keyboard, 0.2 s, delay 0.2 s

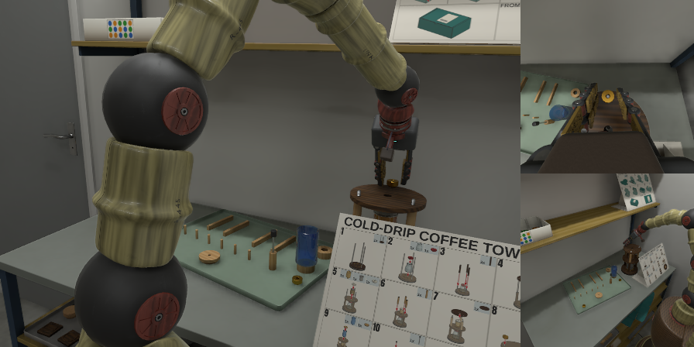R 329 279 958, 23 81 54, 92 0 -40, 39. Base. Camera 1397, 1 28 96, 100 -2 0

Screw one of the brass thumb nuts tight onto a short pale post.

> d1 q15
